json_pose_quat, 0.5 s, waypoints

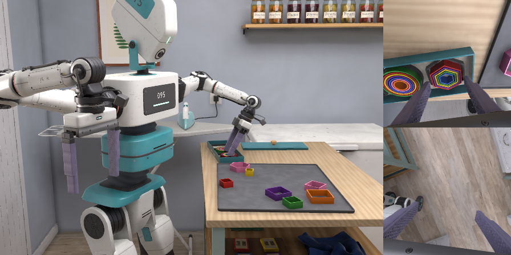R 308 -522 1096, 0 0 -100, 0 -100 0, 128. L 186 502 905, -36 -28 -89, 61 -79 0, 74. Base. Camera 975 -1213 1418, -49 85 -21, 87 50 -1
{"right": {"position": [0.308, -0.522, 1.096], "rotation": [0.000, 1.000, 0.000, 0.000], "gripper": 0.128}, "left": {"position": [0.186, 0.502, 0.905], "rotation": [0.074, 0.920, 0.314, -0.222], "gripper": 0.074}, "base": [0.000, 0.000, 0.000]}

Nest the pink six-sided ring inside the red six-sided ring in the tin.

{"left": {"position": [0.241, 0.439, 0.947], "rotation": [0.071, 0.925, 0.299, -0.222], "gripper": 0.087}}
